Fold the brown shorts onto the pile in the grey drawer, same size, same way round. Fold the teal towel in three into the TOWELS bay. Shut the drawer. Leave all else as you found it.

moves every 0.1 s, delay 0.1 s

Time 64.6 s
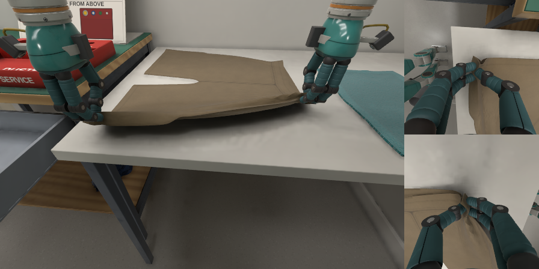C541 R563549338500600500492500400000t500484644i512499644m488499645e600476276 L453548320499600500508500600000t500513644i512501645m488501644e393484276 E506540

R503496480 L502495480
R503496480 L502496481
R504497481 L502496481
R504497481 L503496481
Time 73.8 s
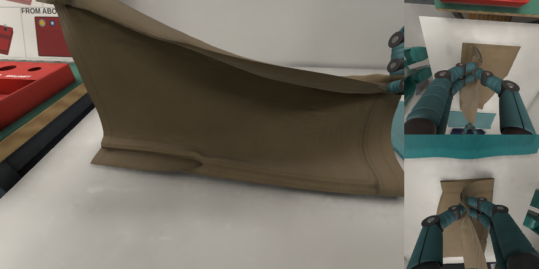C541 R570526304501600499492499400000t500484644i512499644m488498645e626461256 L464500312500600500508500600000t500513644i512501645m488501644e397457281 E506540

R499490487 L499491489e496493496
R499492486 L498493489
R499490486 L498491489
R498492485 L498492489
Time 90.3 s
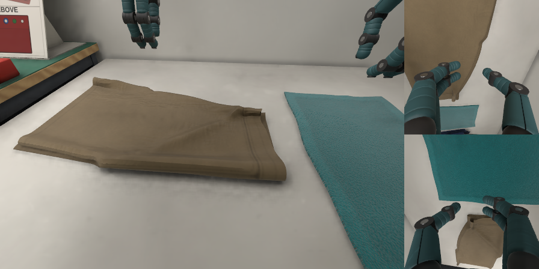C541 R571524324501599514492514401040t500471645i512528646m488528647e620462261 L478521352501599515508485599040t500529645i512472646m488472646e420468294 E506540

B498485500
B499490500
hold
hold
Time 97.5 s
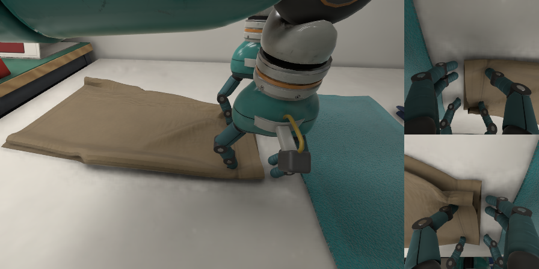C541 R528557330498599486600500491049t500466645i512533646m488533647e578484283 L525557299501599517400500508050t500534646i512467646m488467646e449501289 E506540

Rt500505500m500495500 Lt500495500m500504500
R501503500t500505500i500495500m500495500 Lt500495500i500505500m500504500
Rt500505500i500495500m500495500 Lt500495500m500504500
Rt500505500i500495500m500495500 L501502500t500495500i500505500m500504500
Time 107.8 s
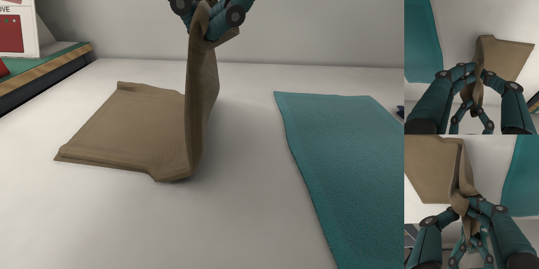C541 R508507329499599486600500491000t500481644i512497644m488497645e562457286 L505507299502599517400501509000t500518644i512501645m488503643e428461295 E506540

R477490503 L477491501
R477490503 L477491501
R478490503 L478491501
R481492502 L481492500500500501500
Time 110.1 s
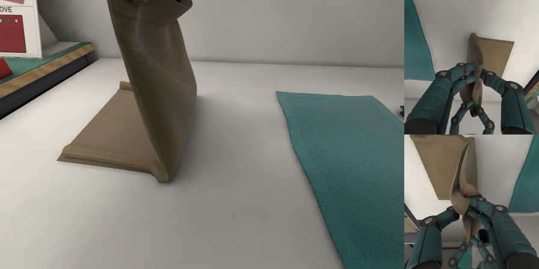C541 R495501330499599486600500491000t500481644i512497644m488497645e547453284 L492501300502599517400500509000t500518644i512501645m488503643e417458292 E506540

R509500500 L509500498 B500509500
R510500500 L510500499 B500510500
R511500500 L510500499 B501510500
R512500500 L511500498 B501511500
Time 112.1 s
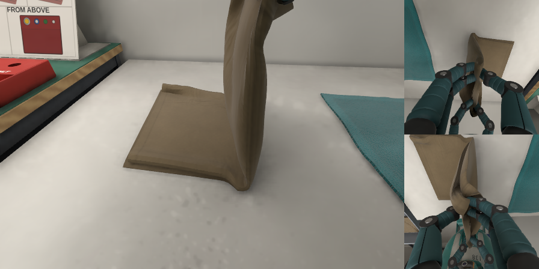C541 R526501327499599486600500491000t500481644i512498644m488497645e581454284 L523501297502599517400500509000t500518644i512501645m488503643e449457296 E506540

R517500499 L517500497 B500515499
R517500499 L517500498 B500515499
R516500498 L516500497 B500515500
R515500499 L515500497 B500514500
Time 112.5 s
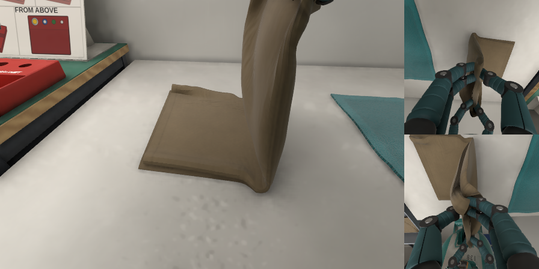C541 R532501326499599486600500491000t500481644i512498644m488497645e586454283 L529501296502599517400500508000t500518644i512501645m488503643e454457296 E506540

R513500499 L514500498 B500513500
R514500499 L514500498 B500513500
R513500499 L513500498 B500512500
R511500499 L512500498 B501511500
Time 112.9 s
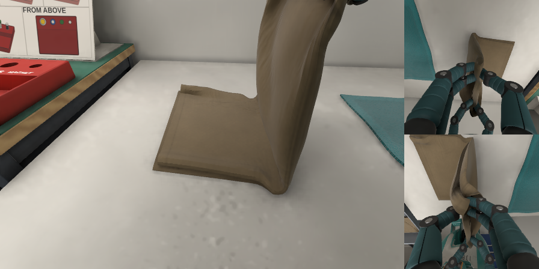C541 R538501325499599486600500491000t500481644i512498644m488497645e591454281 L536501296502599517400500508000t500518644i512501645m488503643e460456295 E506540

R510500499 L511500498 B501510500
R510500500 L510500499 B500508500
R509500500 L509500499e508496498 B500507500
R508500499 L508500498 B500507500
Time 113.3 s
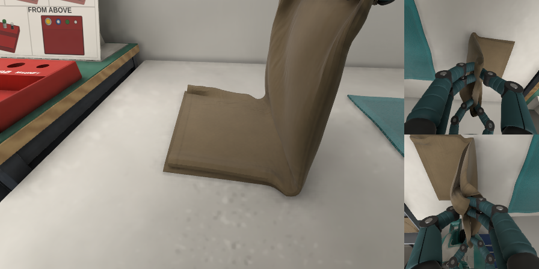C541 R542501325499599486600500491000t500481644i512498644m488497645e594454280 L539501295502599517400500508000t500518644i512501645m488503643e464455294 E506540

R507500499 L507500498 B500506499
R505500500 L505500499 B500505500
R504500500 L504500499
R503500500 L503500499 B500502500
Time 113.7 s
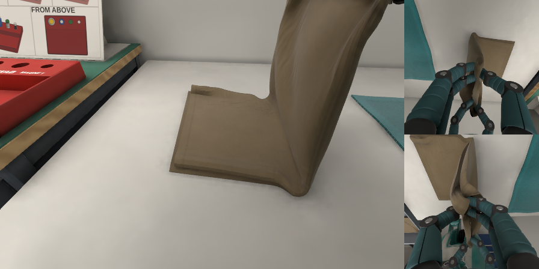C541 R544501325499599486600500491000t500481644i512498644m488497645e596454279 L541501295502598517400501508000t500518644i512501645m488503643e466454294 E506540

hold
hold
hold
hold
R500500500 L500500500
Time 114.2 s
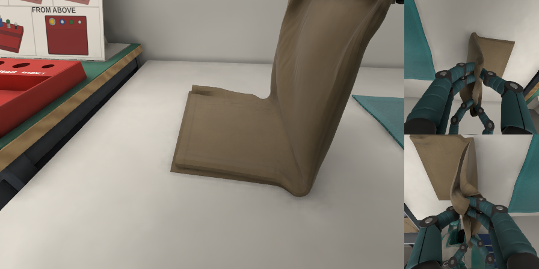C541 R544501325499599486600500491000t500481644i512498644m488497645e596454279 L542501295502598517400501508000t500518644i512501645m488503643e466454293 E506540

hold
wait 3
Ri500487493m500484491
R498501500t500514495i500491496m500488494 L498501500
R495503499t500508498i500496498m500493497 L495503499
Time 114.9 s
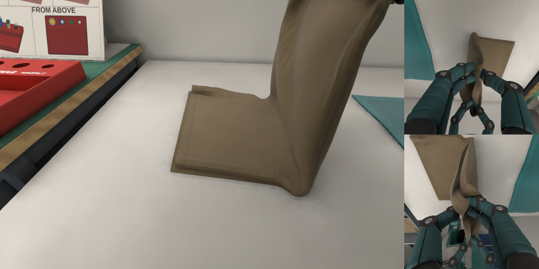C541 R544501325499599486600500491000t500481644i512498644m488497645e595454279 L542501295502598517400501508000t500518644i512501645m488503643e466455294 E506540

R490506498 L490506499
R485509498500499500500 L485509500i500517490
R482511498 L483511501
R482511498 L482511501m500513493
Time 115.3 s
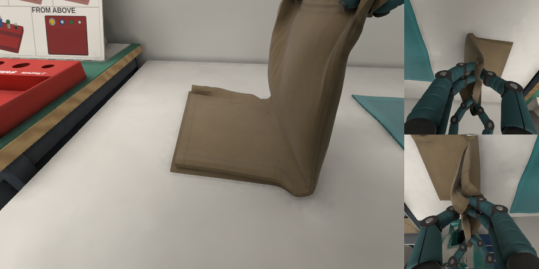C541 R539504324499599486600500492001t500480644i512498645m488498646e592456281 L537504295502599517400501508000t500518644i512501645m488503643e460457295 E506540

R483511498 L483512500500500501500
R485513499 L485513500t500479490
R485515501 L486514501m500513493
R486515501 L485515501
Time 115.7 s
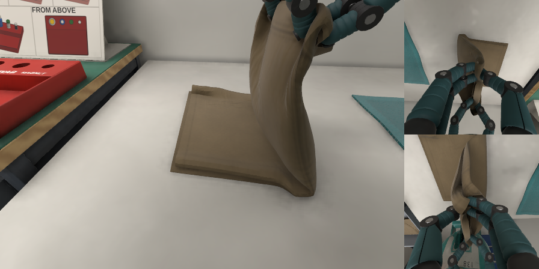C541 R532510323499599486600500492001t500481644i512498645m488498646e588459282 L530509295501599517400500508000t500518643i512501645m488504643e454461296 E506540

R485515501 L485515501
R485514501 L486515501t500478490
R486514501 L485515501
R486515501 L485514501
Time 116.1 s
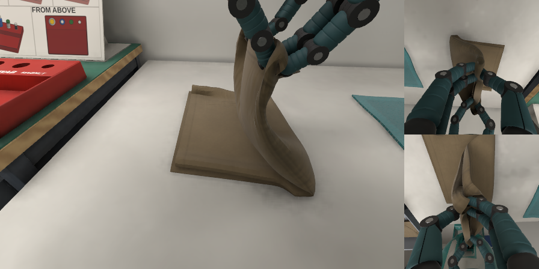C541 R526515324499599486600500492001t500481644i512498645m488498646e584462284 L524515295501599517400500508000t500518644i512501645m488504643e449464297 E506540

R485515501500500501500 L486514501i500518490
R485514501 L486515501
R486514501 L485515501
R486515501 L485514501
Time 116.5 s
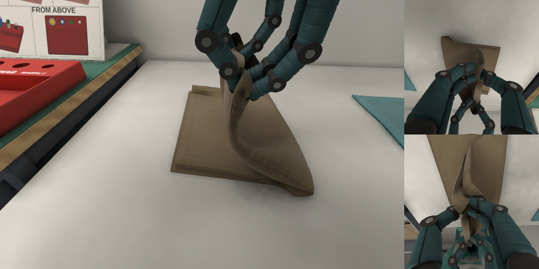C541 R520522324499599486600500492001t500481644i512498645m488498646e578466285 L517522296501599517400500508000t500518644i512501645m488504643e442468297 E506540

R485515501 L486515501
R485514501 L486515501
R485514501 L485515501
R485515501 L485514501
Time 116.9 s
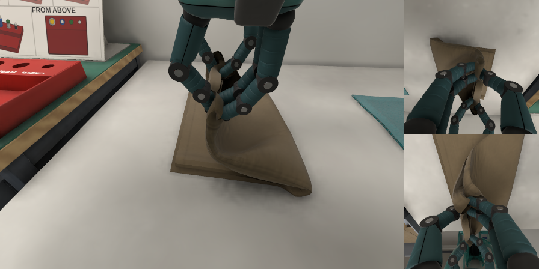C541 R512529325499599486600500492001t500481644i512498645m488498646e571470286 L510529296501599517400500508000t500518644i512501645m488504643e433473296 E506540

R485515501 L486515501
R486515502 L486515501e486504497
R486515502 L485514501
R485514501 L485514501
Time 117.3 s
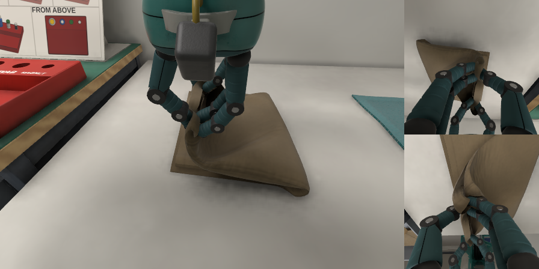C541 R507535325499599486600500492001t500481644i512498645m488498646e566473286 L504535297501599517400500508000t500518644i512501645m488504643e429475295 E506540

R485514501 L485515501
R485515501 L486515501
R485515501 L486515501
R485514501 L485515501
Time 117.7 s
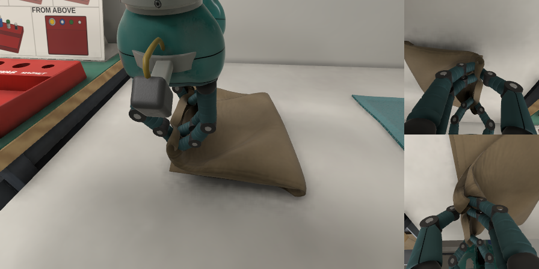C541 R499543326499599486600500492001t500480644i512498645m488498646e556477285 L497543297501599517400500508000t500518644i512501645m488504643e421479292 E506540

R487513501 L487513500
R490510501 L490509500
R494506500 L494506500
R498503500
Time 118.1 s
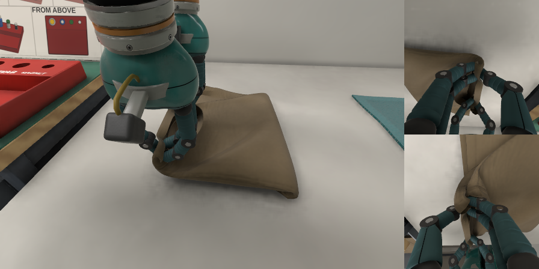C541 R494548326499599486600500492001t500480644i512499645m488498646e550479284 L492548298501599517400500508000t500518644i512501645m488504643e416481290 E506540

hold
hold
hold
R496501501 L496501501
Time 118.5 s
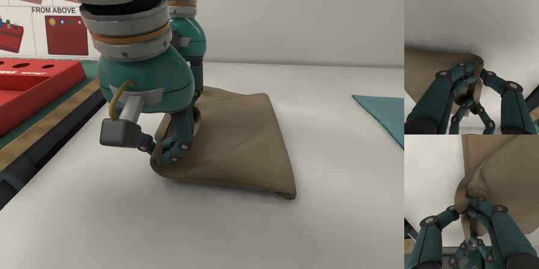C541 R494548326499599486600500492001t500480644i512499645m488498646e550479284 L492548298501599517400500508000t500518644i512501645m488504643e416481290 E506540

R492502501 L492502501
R490502501 L490502500
R491502501 L491502500
R492502501 L492502500
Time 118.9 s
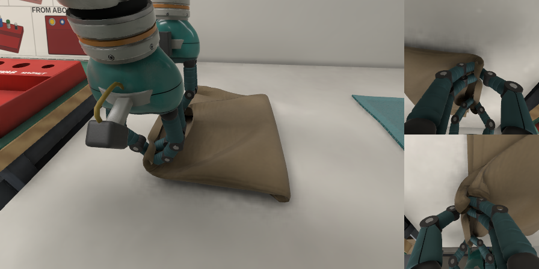C541 R491549326499599486600500492001t500480644i512499645m488498646e546480284 L489549298501599517400500508000t500518644i512501645m488504643e414481289 E506540

R492502501 L492502501
L494502501
L498501500
hold
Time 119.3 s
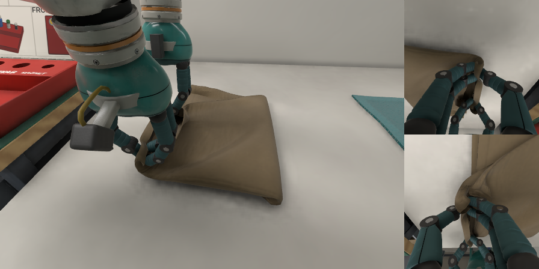C541 R489550326499599486600500492001t500480644i512499645m488498646e542480282 L486550298501599517400500508000t500518644i512501645m488504643e411481288 E506540

hold
hold
R499500500t500507497i500498498m500496497 Lt500481491i500514492m500509494
Rt500499499i500511501m500511500 Lt500493497i500496498m500492500
Rt500491501i500524502m500526501 Lt500508501i500481501m500476503
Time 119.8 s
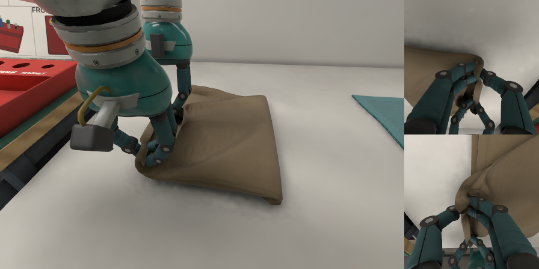C541 R489550327499599486600500492001t500481644i512499645m488498646e542480282 L486550298501599517400500508000t500518644i512501645m488504643e411481288 E506540

Rt500488502i500528502m500530501 Lt500514502i500476501m500473503
Rt500489502i500527501 Lt500517502i500473501m500474502
Rt500495500i500521499 Lt500509501i500481501m500482501
Rt500498500i500514499m500505500 Li500490500m500490500
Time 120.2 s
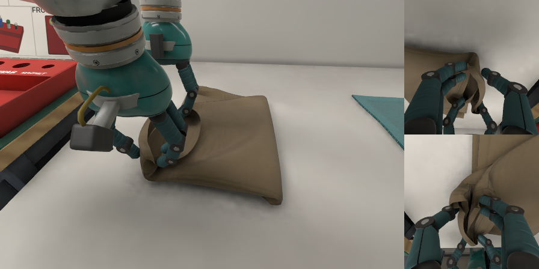C541 R488549327499599486600500492042t500469646i512529647m488527647e542480282 L486550298501599517400500508038t500531645i512475646m488476646e411481288 E506540

Ri500509499 Li500497500m500496500
Ri500501500 Lt500499500
Rt500503500m500498500
Rt500508498i500493500m500494499
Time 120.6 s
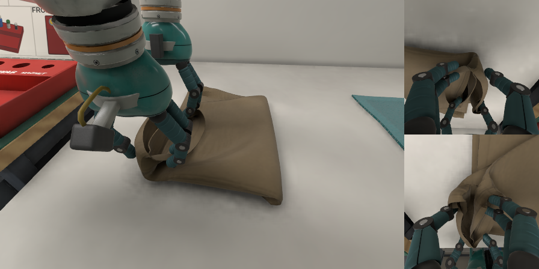C541 R488549327499599486600500492049t500468646i512538646m488530647e542480282 L486550298501599517400500508046t500532645i512469646m488470646e411481288 E506540

Rt500512497i500490500m500491498
Rm500492498
Rt500505500m500495500
Rt500501501
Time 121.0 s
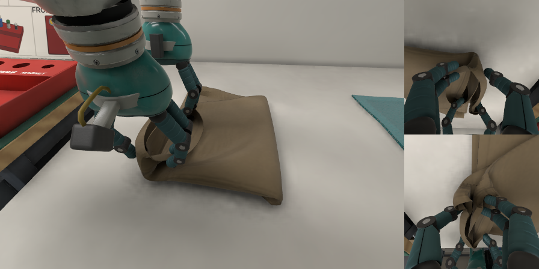C541 R488549327499599486600500492029t500479643i512529646m488522645e542480282 L486550298501599517400500508045t500531645i512469646m488470646e411481288 E506540

Rt500499501
hold
Rt500496501i500501501m500503501
Rt500489502i500505501m500510501
Rt500484501i500509501m500516501
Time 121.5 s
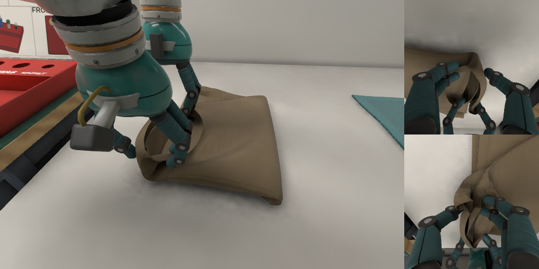C541 R488549327499599486600500492034t500475645i512530646m488524646e542480282 L486550298501599517400500508045t500531645i512469646m488470646e411481288 E506540

Rt500486500i500508500m500514500
Rt500491500i500506500
hold
Rm500502500
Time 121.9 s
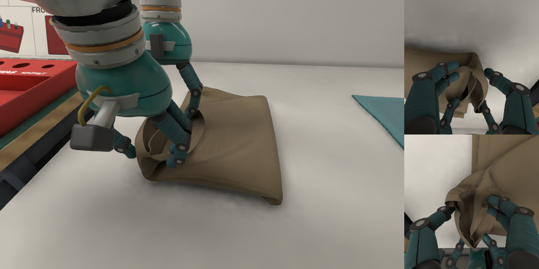C541 R488549327499599486600500492058t500462645i512537647m488537647e542480282 L486550298501599517400500508045t500531645i512469646m488470646e411481288 E506540

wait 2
R498500501500501501500 L498500500501499501500
R495500502501501503500 L496501501501499503500
R491501502501501506500 L494501501501499506500
R490501502501501508500 L492502502502498508500
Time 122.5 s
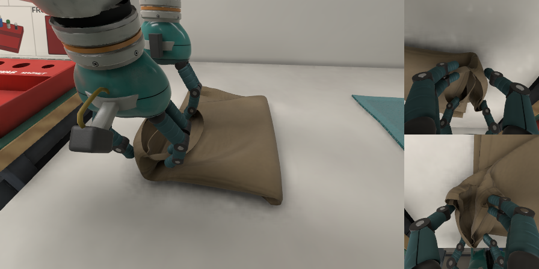C541 R487549327496599487600502491060t500461646i512538647m488538647e542480282 L485550298499598518400498508045t500531645i512469646m488470646e411481288 E506540

R489501502502501508500 L491502502502498508500
R488501502502501508500 L490501501502499507500
R488500502502501507500 L489500501503499506500
R488500503503501506500 L488501501503499505500
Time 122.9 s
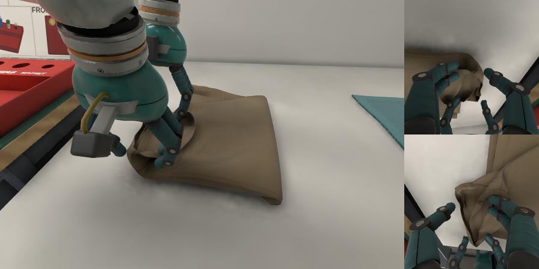C541 R481550328483598490598515490060t500461646i512538647m488538647e545482283 L480550299486597521401485505045t500531645i512469646m488469646e414480289 E506540

R488500503503501505500 L488501501502499505500
R488500503502500506500 L488501501502498506500
R488500502502500506500 L488500501502498506500
R489500502502501505500 L488501501502499505500
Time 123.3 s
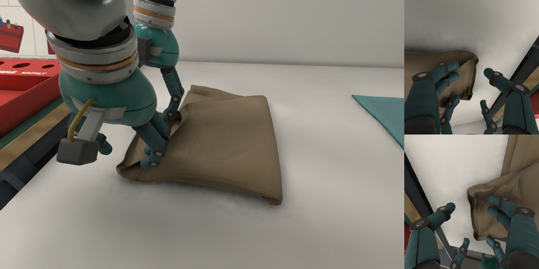C541 R476550329475597493596524490060t500461646i512538647m488538647e545483282 L475550299478595524403477502045t500531645i512469646m488469646e414479290 E506540

R488500502502501504500 L488501501502499503500
R488500502502500504500 L488501500501500502500
R487500502502500504500 L488500500500500501500
R487500502501500503500 L488500501
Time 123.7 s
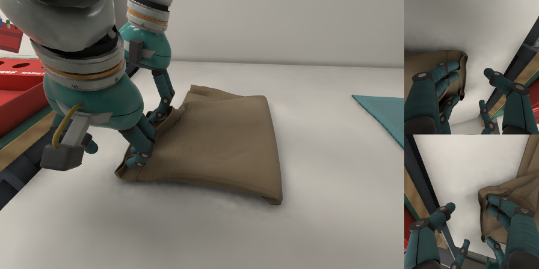C541 R471550330469595496595531490060t500461646i512538647m488538647e543484282 L469551300474593526404473501045t500531645i512469646m488469646e411479288 E506540

R488500502501500502500 L488501501
R488500502501500502500 L488501501
R490501502501501502500 L490500501e492494497
R493500501501500502500 L494500501
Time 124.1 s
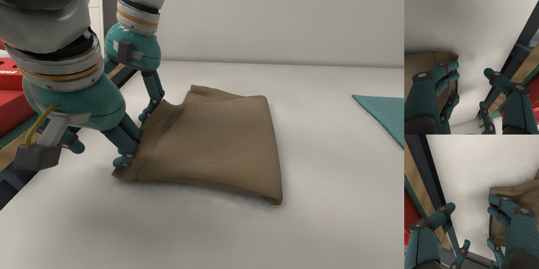C541 R465550331466594497594534490060t500461646i512538647m488538647e538484280 L464551300474593526404473500045t500531645i512469646m488469646e406477286 E506540

R497500501 L497500500
L499500500
hold
hold
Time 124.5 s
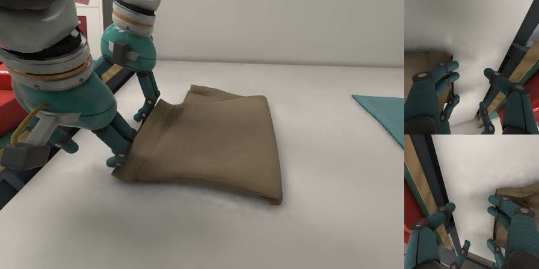C541 R464550331464593498593535491060t500461646i512538647m488538647e537484280 L463551300474593526404473500045t500531645i512469646m488469646e406476286 E506540

R494496500500501504500t500505500i500495500m500495500 L494497501500500502500t500503500i500498500m500498500
R489492501500501507500 L489492501500500503500
R490484501500501507500t500503500i500498500m500498500 L488485501500500503500
R494476500501501506500t500510498i500492499m500492499 L491478501500499503500
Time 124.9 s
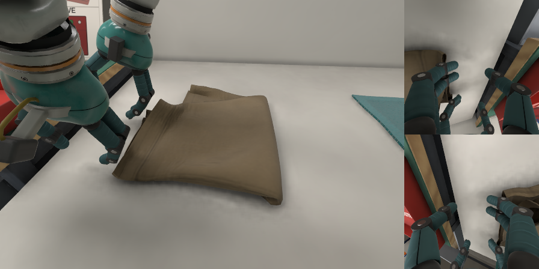C541 R460546331457590498590542490052t500465646i512535647m488534647e539484281 L459547301471592526405470500049t500534645i512468646m488468646e404474285 E506540

R500470500t500501500i500498500m500499500 L497471501
R507470500 L504470500500500501500
R514477501500500499500 L512476499499501499500
R521486503499500497500 L519485498498501498500
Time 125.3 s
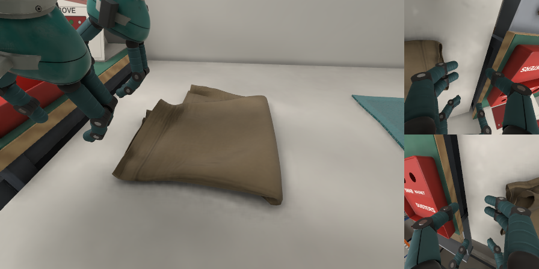C541 R463534332455589500589545490049t500467646i512532647m488533647e546479284 L461535301470592525405469500050t500534645i512467646m488468646e404467286 E506540

R528493505499500495500i500501500 L525492498498501497500
R531497506500500494500 L529497497497501496500
R532499506500501494500 L530499497497502496500
R532499507500501494500 L530498497497502496500
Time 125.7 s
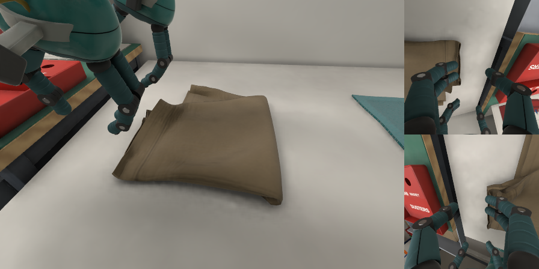C541 R476532334463593500592537488049t500466646i512533647m488533647e555476285 L473533299475594522404474504050t500534645i512467646m488468646e413468290 E506540

R532500507500500494500 L530498497497501495500
R533500506499500494500 L530499496496502495500
R533500506499501494500 L530499496497502496500
R532500507500501494500 L530498497497502496500e521500506
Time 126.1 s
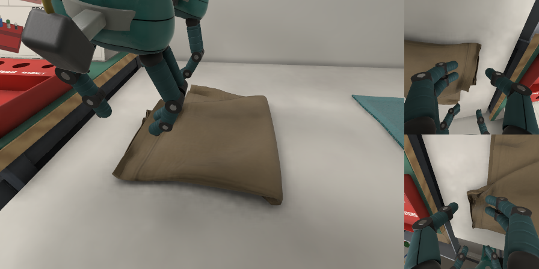C541 R490532337471596500595529487050t500466646i512533647m488533647e562474286 L486533298482597518402480507050t500534645i512467646m488468646e422470293 E506540

R532499507500501494500 L530499497497502495500
R532499506500501494500 L529499497497501495500
R532500506500500494500 L529499496496501496500
R532500507500500494500 L530498497497502496500
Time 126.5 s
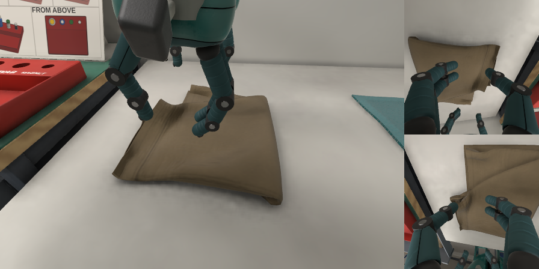C541 R505532340479598500597520486050t500466646i512533647m488533647e569472286 L500532296489599513401487510050t500534645i512467646m488468646e431471296 E506540

R532499507500501494500 L530498497497502495500
R533499507500501494500 L530499497497502495500
R532500507500501494500 L530499497497502496500
R532500507500501494500 L530499497497501496500
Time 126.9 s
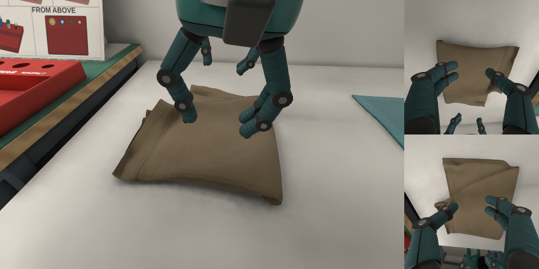C541 R519532343488599500598512485050t500466646i512533647m488533647e574470286 L513532295495600509401494514050t500534645i512467646m488468646e441473296 E506540

R531502506500500494500 L529501497497501496500
R530506505499500494500 L527505497497501496500
R528513504499500495500 L525512498496501498500
R525519503500500496500 L521519498496500499500
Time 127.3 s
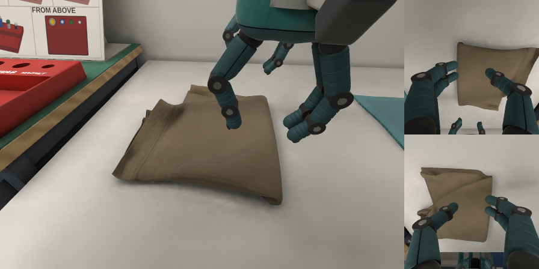C541 R533534346496600500599503485050t500466646i512533647m488533647e578470285 L525534294500600503401499515050t500534645i512467646m488468646e450476296 E506540

R520518502500500497500 L516518498497500500500
R513513502500500498500 L511512499498500500500
R506506501 L506506500
hold
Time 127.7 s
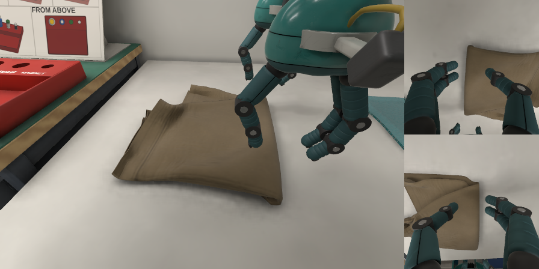C541 R539540347500600500599500485050t500466646i512533647m488533647e580473284 L531540293500600500401500515050t500534645i512467646m488468646e455480295 E506540

hold
hold
R501508498500501502500 L500509500500501502500
R502517497501501503500 L501517500501501504500
R502521497501501504500 L501521499501501504500
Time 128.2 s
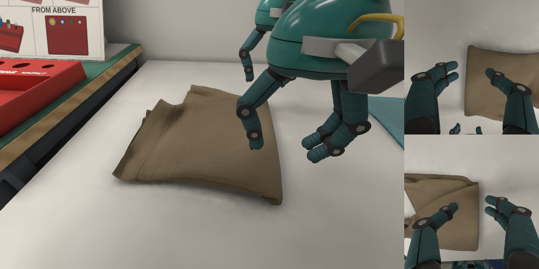C541 R539543346498600500599502484050t500466646i512533647m488533647e582475284 L531543293498600500401498516050t500534645i512467646m488468646e457481294 E506540

R502518497501502505500 L502519499501501504500
R502518496501502505500 L501520500501501505500
R502518497501501504500 L501518499501501504500
R501511498 L500511499
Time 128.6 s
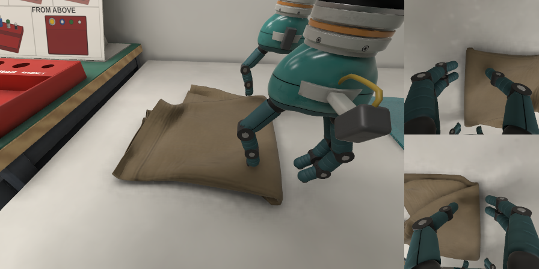C541 R540550345492600501598508482050t500466646i512533647m488533647e585479282 L531550293492600502402492517050t500534645i512467646m488468646e461484293 E506540

L500504500500500501500
hold
hold
R500501500
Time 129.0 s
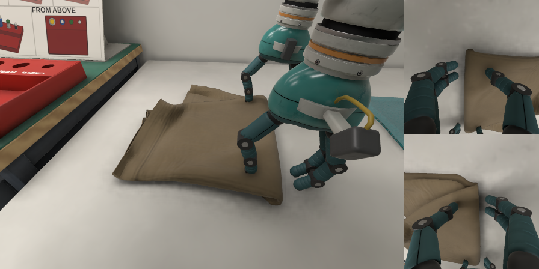C541 R540553344490600502598510482050t500466646i512533647m488533647e586481281 L531553293490599502402489517050t500534645i512467646m488468646e462485292 E506540

R500502500 L500501500
R500503500 L500502500
R500503500 L499503500
R499504500 L499504500
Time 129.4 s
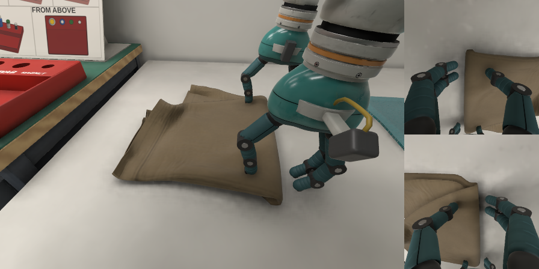C541 R540554344490600502598510482050t500466646i512533647m488533647e586481281 L531554293490599502402489517050t500534645i512467646m488468646e462485292 E506540

R499504500 L500504500
R499504500 L500503500
R500503500 L500503500
R500504500 L500503500
